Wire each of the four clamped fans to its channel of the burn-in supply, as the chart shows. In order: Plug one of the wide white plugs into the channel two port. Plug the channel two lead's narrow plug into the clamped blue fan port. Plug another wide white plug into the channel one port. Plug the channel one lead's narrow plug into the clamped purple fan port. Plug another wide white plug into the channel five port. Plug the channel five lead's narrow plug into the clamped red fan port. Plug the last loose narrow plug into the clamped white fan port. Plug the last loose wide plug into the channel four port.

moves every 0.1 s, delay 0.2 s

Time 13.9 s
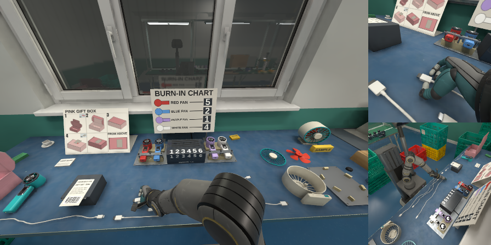C532 R449656319444582488479500598011t515522590i515555591m505537562e522558269

Rt499502500
Rt499503500i500495500
Rt499499500i500499500
Rt500502499i501497499m500500499
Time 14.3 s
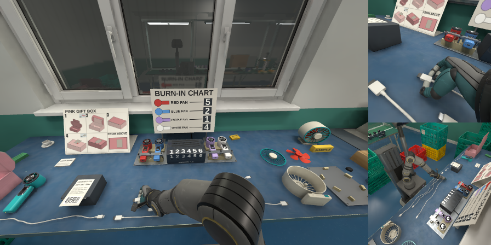C532 R449656319443582488479500598007t515525591i515551592m505537562e522558269

Rt500508496i501492495m500500497
R501500500t501515493i503487492
R501498500t501517491i503485490m500500497
R501494501i504484490m500500497
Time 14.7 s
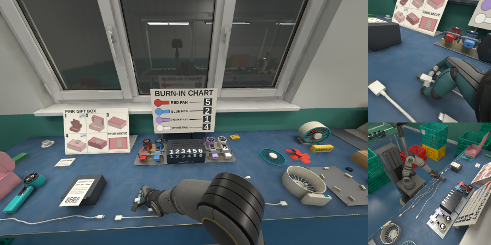C532 R449656319444582488479500598005t515525590i515550591m505537560e522558269

R502487502t501516492i503485491
R504479503t501512495i502488494m500500497
R506471504t500508497i501492496
R507465504m500500498
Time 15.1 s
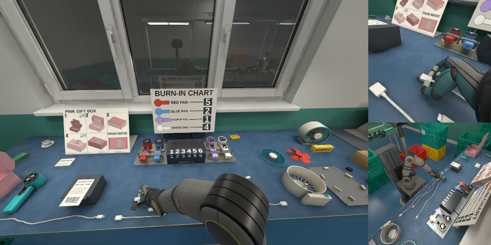C532 R449652319444582488479500598005t515526590i515550592m505537557e524557267

R507468504m500500498
R505476503m500500498
R503487502
hold
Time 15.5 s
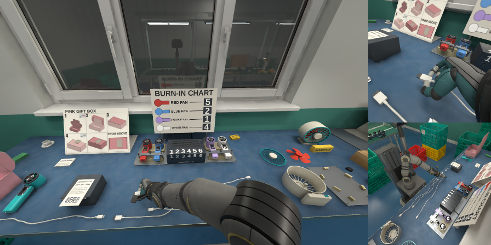C532 R451642320444582488479500598005t515526590i515550592m505537554e531555262

Rm500501499
hold
hold
R503497502500503500500
R506495504500507500500
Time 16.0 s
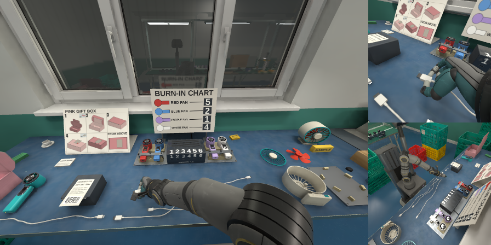C532 R451641320444582488479500598006t515526591i515550592m505538553e532554262

R508493506500510500500
R510493506500512500500
R511493507500513499500
R513493507500514499500
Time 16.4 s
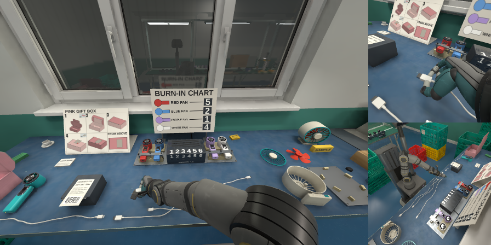C532 R453639322442581492486500599006t515526591i515550592m505538553e533554260

R515492508499517499500
R518490510499520500500
R520490511499523500500e509499498
R522490512500524500500
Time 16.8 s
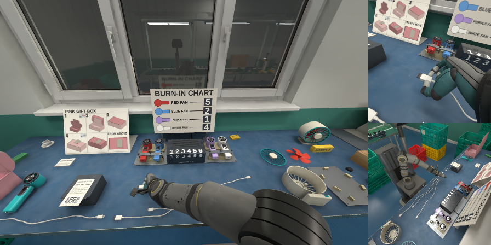C532 R457637325442582502504500600006t515526591i515550592m505538553e536554258

R522492512500524499500t501509496i502491495
R523493513500525499500t501511495i502489494
R523494513500525500500t502513494i503488493
R523495513500525500500t502514493i503486492
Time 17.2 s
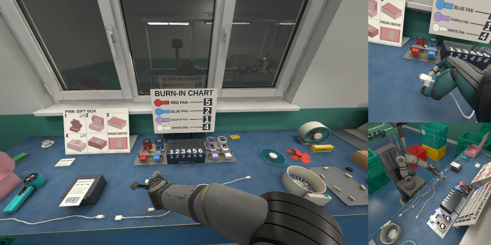C532 R464634329445582517530500595006t515526590i515550592m505538553e538553258

R523497513500524500500
R523498513500524500500t500511495i502489494
R523500513500524500500t500511495
R523500513500525500500t500508496i502492495
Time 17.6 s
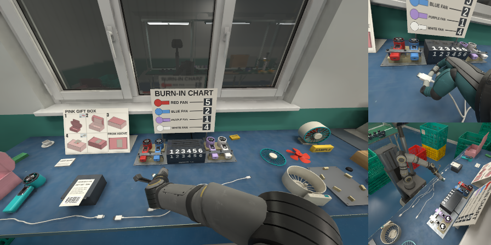C532 R472632334452582532556500583006t516526591i515550592m505538553e536554258

R523502514500525500500
R522502514500525500500
R522504514500524499500i501492496
R521506514500524499500
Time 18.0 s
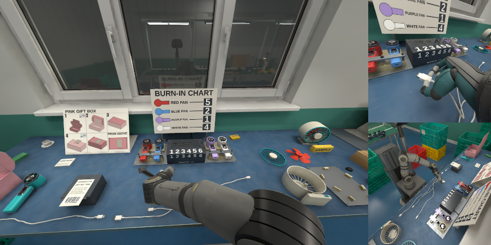C532 R480632338463582544577501564006t516525590i516550592m505538553e531554260

R520508515500524500500
R519510515500524500500
R517513515500524500500
R516515515500524500500e467513512
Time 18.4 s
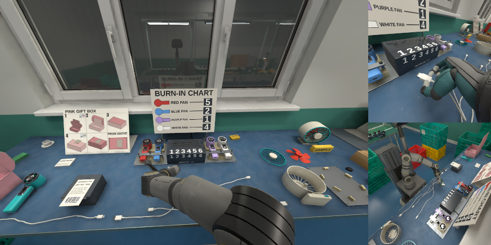C532 R487634343477582553592500540006t516525590i515550592m505538553e523556263

R513514513500521500500
R511511511500517500500t500509496i502491495
R507508507500512500500t500511495i502490494
R505505505500508500500t500508497i501492496
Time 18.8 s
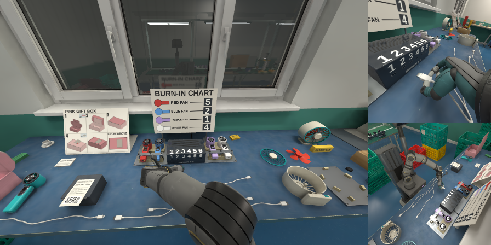C532 R492639348492582557599500514006t516525590i515550592m505538553e514560267

R503503503
R503501502500502500500
hold
hold
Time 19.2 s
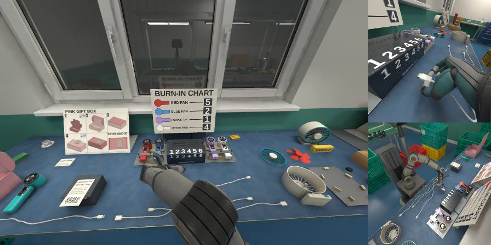C532 R494641350497582557600500505006t515525591i515550592m505538553e511562268

hold
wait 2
R500503508500500499500t501509496i502491495
R500507516t501510495i502490494
R499509525500500498500t501512495i502489494
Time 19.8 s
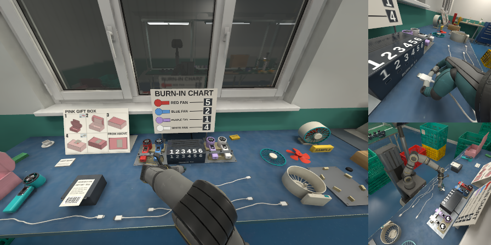C532 R494641350497582557600500505006t515525591i515550592m505538553e511562268

R499509528500500498500
R499506525
R500503520t501513494i503488493
R500501514t500512494
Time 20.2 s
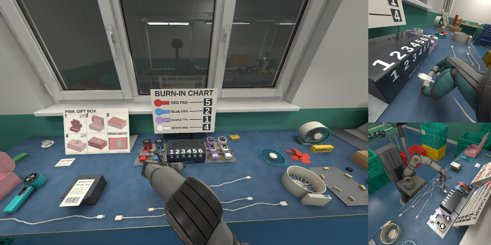C532 R494644358500582557600497504006t516526591i515550592m505538553e506567273

R500500509t500512495
hold
R501499502
hold
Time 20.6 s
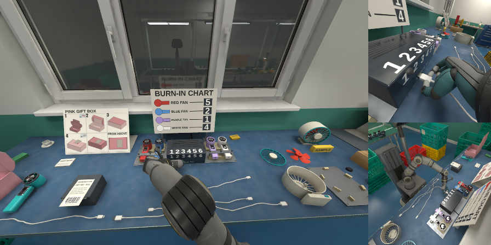C532 R494645362500582557600497505006t515526591i515550592m505538553e505569276

R501499501
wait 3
R501500500
hold
hold
R501500501
R501501501
R501501502
R501500503
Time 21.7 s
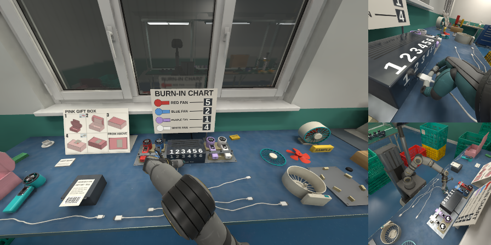C532 R494645362500582557600497505006t515526591i515550592m505538553e505569276

R501500504
R501499505
R500499505500501500500
R500499506500502500500
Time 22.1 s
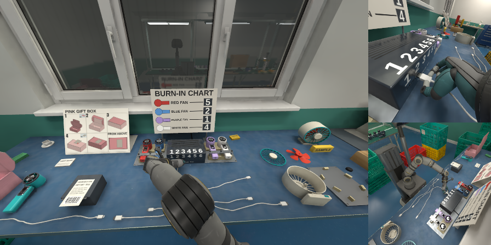C532 R494645363500582557600497505006t515526591i515550592m505538553e505569276

R500500506500503500500t502514493i503486492
R500500506500503500500t502516491i503484490
R500500506t503518490i504483488
Rt503520488i504481486
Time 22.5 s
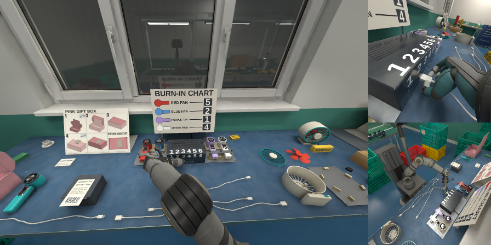C532 R494645365501582557600497502005t514526591i515550592m505538553e504571278

Rt504522487i504479485
R501499504t505523486i505478484
hold
hold
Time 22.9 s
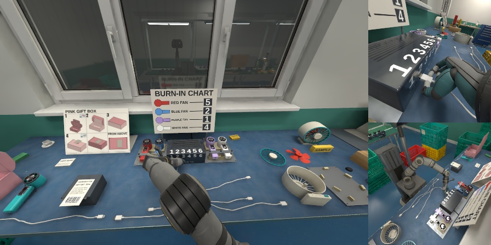C532 R493645365502582557600497501005t514526591i516550592m505538553e503571278

hold
R501500505500501500500
R501500506500502500500
R500499508
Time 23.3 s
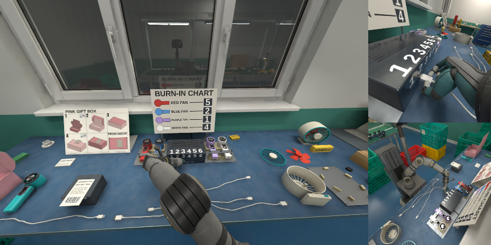C532 R493645365502582557600497501005t514526591i515550592m505538553e503571278

R500499508500502500500
R500500508500502501500
R500500508500502501500
R500500509
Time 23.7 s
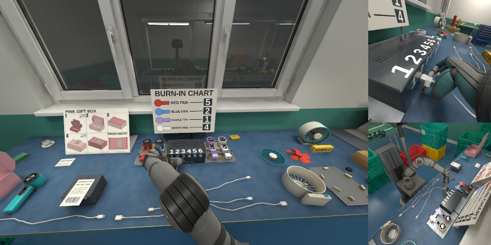C532 R493645366503582557600496499005t514526591i515550592m505538553e503572279

R500499510
Rt504523485
hold
hold
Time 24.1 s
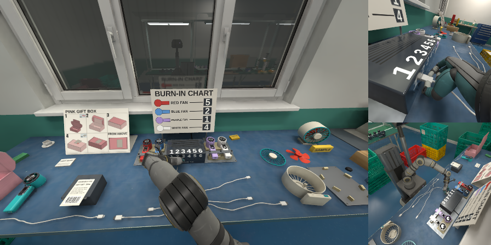C532 R493645367504582557600497497005t512527590i515550593m505538553e502573281

hold
hold
hold
hold
R500500505
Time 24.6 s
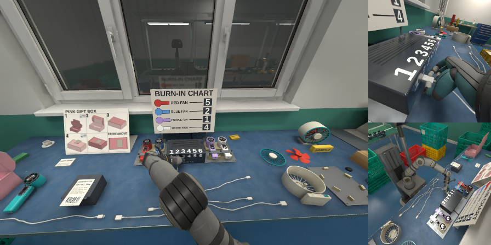C532 R493645367504582557600497497005t511527590i515551593m505538553e502573281

R500500504
R501500503
R501500502
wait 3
Rt503512494i502487492
Rt499500500i500499500
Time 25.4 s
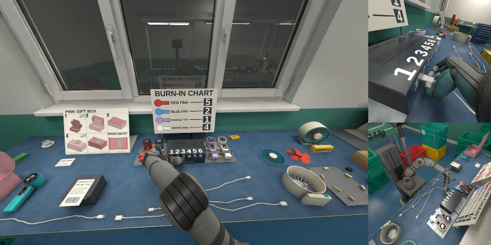C532 R493645367504582557600497498005t511527590i515550593m505538553e503572280

Rt499499500i498501500
Rt500498500i495502500
Rt501497500i499503500
Rt501497500i499503500
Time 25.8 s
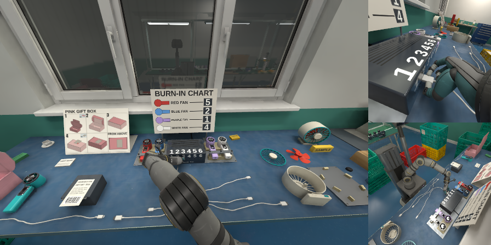C532 R493644367504582557600497498006t510526590i516551593m505538553e503573280

Rt501492501i498508499m500499503
Rt502495500i498506498m500500505
Rt502498500m500500505
Rt502501500m500500505
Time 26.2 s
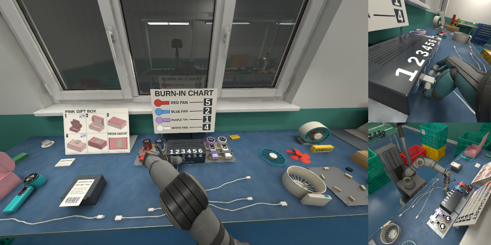C532 R493645367504582557600497498014t511520591i515557593m505537554e503573280

R501496499i500499500m500499504
R501490498i500499500m500499504e500498495
R501480492
R501469482
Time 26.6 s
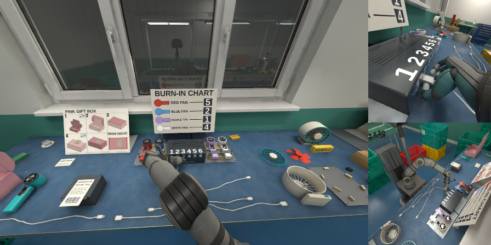C532 R493644367504582557600497498015t513520591i514559591m505537561e503572279

R502467476
R503473478
R502484485
R501492492
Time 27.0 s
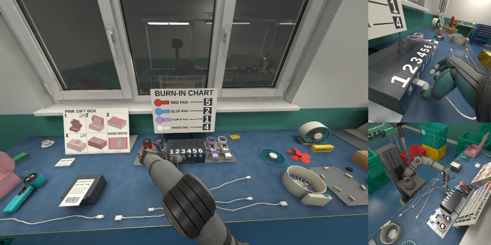C532 R494635361503582557600498498015t513520591i514558591m505536562e508566273

hold
hold
hold
hold
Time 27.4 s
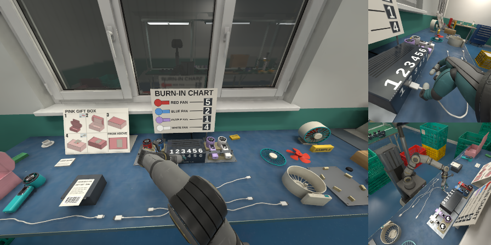C532 R494632358504582557600497498015t513520591i514558591m505536562e509565272

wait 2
R510500499500504500500t500501500i500499500
R520499498500509500500t501505499i501495499m500500499
R535498496501516500500t500501500i500498500m500501500
R544498494501520500500t501505498i501495498m500500498
R550498493500522500500t500499501i499502501m500500501
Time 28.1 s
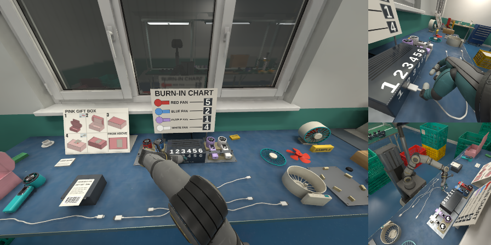C532 R497632358507582557600497492011t514522590i515556591m505536562e510564273

R552498493500523500500t500499501m500500501
R552498493500524501500e506498505
R552498494500524501500i500501500
R552499494500524501500
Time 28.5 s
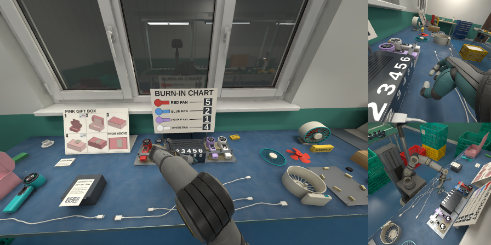C532 R514631356521582554594498467011t514523591i514557592m505536562e513563274

R553499494500524500500
R553500494500523500500
R553500493500523500500
R553500494500523500500
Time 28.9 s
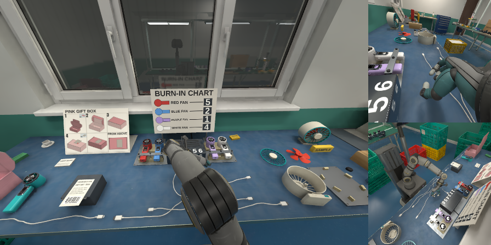C532 R532631353534582547582499443012t514522591i514557592m505537562e515563277

R553500494500524500500
R552502494500524500500
R552504494501523500500
R552508494501523500500e513508523
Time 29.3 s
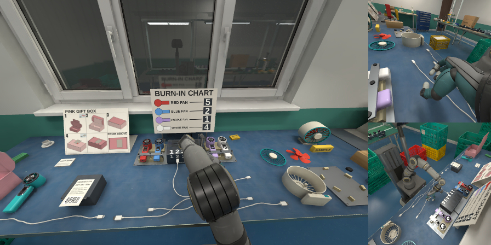C532 R550631351545582536563499423012t514522591i514557592m505537562e518564282

R551512494501523500500e518509526
R547520495500523501500e522513530
R541527496500523501500e524516531
R532528497500520500500e523517528
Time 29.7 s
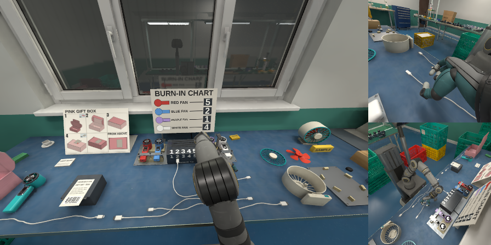C532 R567634348553582523540500408012t514522591i514557592m505537562e523568291

R523525498501516500500e520514523
R515518499501510500500e515510515
R509512499500506500500e511506509
R505507499500503500500e509503505
